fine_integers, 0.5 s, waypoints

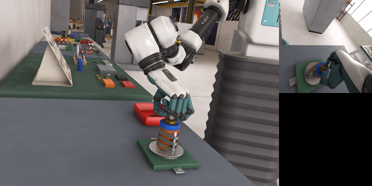R 513 -316 101, 0 1 -100, 32 95 1, 13, tips 17 27 106, 17 66 107, 6 43 74, -10 40 66, -21 39 60. Base. Camera 1173 -292 333, -95 -17 -25, -20 97 11
51265,-31580,10093,5037,30983,193,1271,1688,2719,10641,1742,6640,10732,627,4340,7387,-976,4022,6592,-2141,3898,5964,0,0,0

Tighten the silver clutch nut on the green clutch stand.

51082,-31752,10044,11970,29105,71,0,1921,4408,9960,2103,5017,10041,629,4340,7087,-976,4022,6292,-2041,3897,5666,0,0,1
